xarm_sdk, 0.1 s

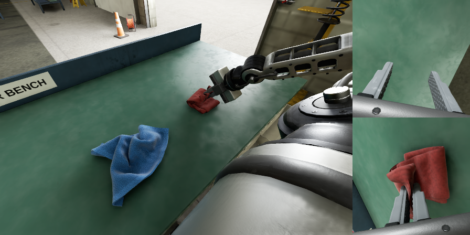R 372 -482 282, 64 -1 -77, -77 1 -64, 7. L 372 273 431, 0 0 -100, -100 -1 0, 59. Base. Head -43 46. Camera 99 -55 655, 51 -48 -72, -68 -73 0
right.set_servo_cartesian([371.9, -482.3, 282.0, -139.9, -0.1, -90.6])
right.set_gripper_position(52)
left.set_servo_cartesian([372.2, 272.7, 430.5, 179.9, 0.1, -89.2])
left.set_gripper_position(454)
base.move(0.0, 0.0, 0.0)
head.move(-43.0, 45.8)

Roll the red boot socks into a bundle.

right.set_servo_cartesian([366.7, -481.5, 271.5, -137.1, -0.3, -90.6])
right.set_gripper_position(31)
